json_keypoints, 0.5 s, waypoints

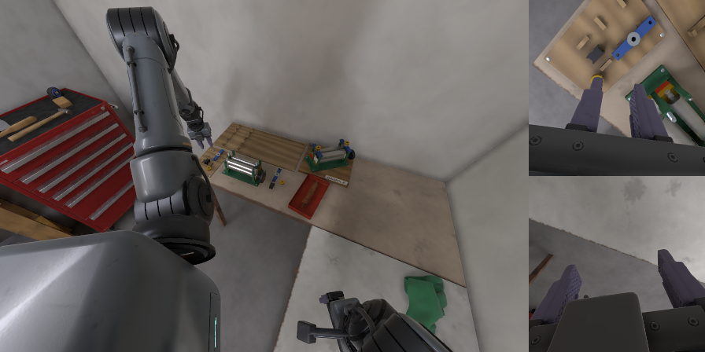R 320 24 243, 0 0 -100, 0 -100 0, 94. L -21 778 146, 7 11 -99, 100 4 7, 34. Base. Head 82 52. Camera 171 74 754, 9 61 -79, 99 -14 0
{"right": {"points": [319.5, 24.0, 363.0, 319.5, 81.0, 243.0, 319.6, -33.0, 243.0]}, "left": {"points": [-29.1, 764.8, 265.2, 6.1, 779.0, 148.2, -47.8, 776.7, 144.2]}, "base": [0.0, 0.0, 0.000], "head": [1.426, 0.912]}

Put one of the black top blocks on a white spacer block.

{"right": {"points": [319.4, 24.0, 362.9, 319.4, 81.0, 242.9, 319.5, -33.0, 243.0]}, "left": {"points": [-53.7, 786.8, 224.6, -24.3, 785.9, 105.4, -74.3, 802.4, 104.5]}, "base": [-0.1, 0.0, 0.000], "head": [1.424, 0.912]}
